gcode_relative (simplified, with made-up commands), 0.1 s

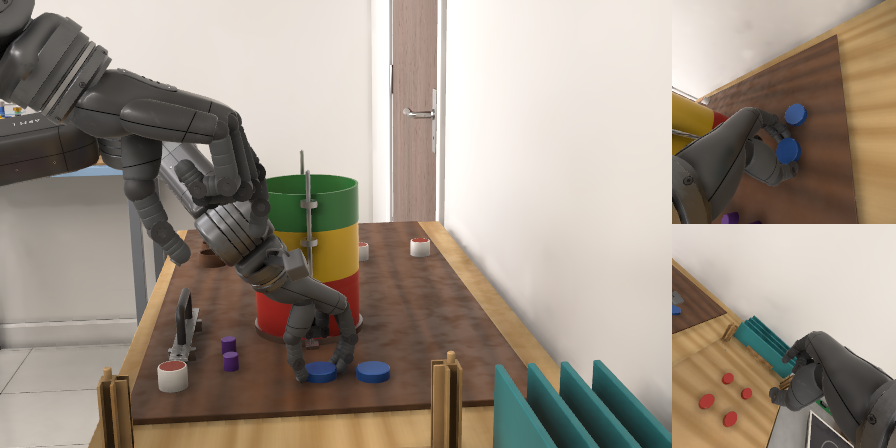R 522 -304 300, 25 4 -97, 95 17 26, 28, tips 15 17 124, 15 77 126, 7 44 74, -10 40 66, -22 39 59. L 618 90 24, 0 0 -100, -86 -51 0, 37, tips 15 -20 124, 24 -72 125, 6 -72 125, -10 -40 64, -21 -39 58. Base. Camera 561 -924 456, 8 97 -24, 100 -8 -2

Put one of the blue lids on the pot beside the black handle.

T1 G91 G1 X0.0 Y0.0 Z0.0 A0.0 B0.0 C0.0 S28.5
T2 G91 G1 X-0.9 Y0.5 Z0.8 A0.0 B0.0 C0.0 S21.8
T2 M100 (middle) 0.8 1.0 -1.0
T2 M100 (ring) 0.0 0.0 -1.7
T2 M100 (little) 0.1 -0.3 -1.3
